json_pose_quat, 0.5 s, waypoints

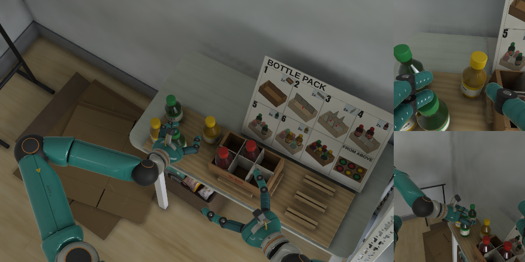R 385 -49 454, 47 85 -24, 88 -48 3, 126, tips 0 -75 146, 12 74 147, -12 74 147. L 574 202 180, 83 -3 -56, -3 -100 0, 59, tips 0 39 146, 12 -38 147, -12 -37 146. Camera 2 -255 1768, 34 25 -91, 45 -89 -7
{"right": {"position": [0.385, -0.049, 0.454], "rotation": [0.303, -0.674, -0.410, -0.535], "gripper": 0.126, "thumb": [0.000, -0.075, 0.146], "index": [0.012, 0.074, 0.147], "middle": [-0.012, 0.074, 0.147]}, "left": {"position": [0.574, 0.202, 0.180], "rotation": [0.006, 0.883, -0.016, 0.468], "gripper": 0.059, "thumb": [0.000, 0.039, 0.146], "index": [0.012, -0.038, 0.147], "middle": [-0.012, -0.037, 0.146]}}

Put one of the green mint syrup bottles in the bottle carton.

{"right": {"position": [0.385, -0.049, 0.455]}, "left": {"position": [0.573, 0.243, 0.181], "rotation": [-0.015, 0.883, 0.023, 0.469], "middle": [-0.012, -0.038, 0.146]}}
